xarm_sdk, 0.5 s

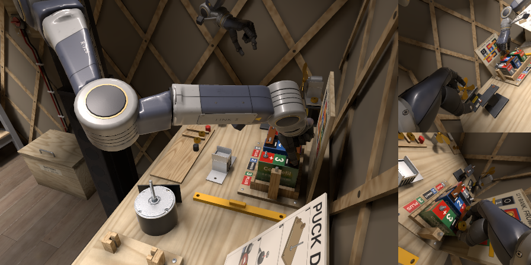R 589 -65 134, 31 3 -95, -11 99 0, 16, tips 16 26 124, 16 69 125, 6 44 74, -10 40 66, -22 39 59. L 364 346 260, 48 -21 -85, -78 35 -52, 31, tips 15 -15 125, 15 -78 125, 6 -43 74, -10 -41 66, -22 -39 59. Base. Camera 579 -625 574, -34 75 -57, 92 38 -5
right.set_servo_cartesian([589.2, -65.0, 134.0, -180.0, 18.0, -173.9])
right.set_gripper_position(139)
right.move_thumb(15.5, 25.6, 124.1)
right.move_index(15.5, 68.9, 125.1)
right.move_middle(6.0, 43.7, 74.2)
right.move_ring(-9.8, 40.1, 65.8)
right.move_little(-21.6, 39.3, 59.4)
left.set_servo_cartesian([363.7, 345.7, 260.3, -148.6, 0.1, -113.8])
left.set_gripper_position(271)
left.move_thumb(15.2, -15.1, 124.6)
left.move_index(15.0, -78.2, 125.5)
left.move_middle(6.1, -43.3, 74.2)
left.move_ring(-9.8, -40.6, 65.6)
left.move_little(-21.6, -38.7, 59.4)
base.move(0.0, 0.0, 0.0)

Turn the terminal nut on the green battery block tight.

right.set_servo_cartesian([589.4, -64.8, 134.2, -179.9, 17.9, -176.1])
right.set_gripper_position(78)
right.move_thumb(14.5, 29.6, 124.1)
right.move_index(15.4, 61.9, 124.8)
right.move_middle(6.0, 43.4, 74.0)
right.move_ring(-9.8, 40.4, 65.8)
right.move_little(-21.3, 39.3, 59.5)
left.set_servo_cartesian([363.7, 345.6, 260.3, -148.5, 0.1, -113.8])
left.set_gripper_position(269)
left.move_thumb(15.1, -14.6, 124.6)
left.move_index(15.0, -78.0, 125.5)
left.move_middle(6.1, -43.8, 73.6)
left.move_ring(-9.9, -40.7, 64.9)
left.move_little(-21.3, -38.8, 58.6)
base.move(-0.1, -0.1, 0.0)
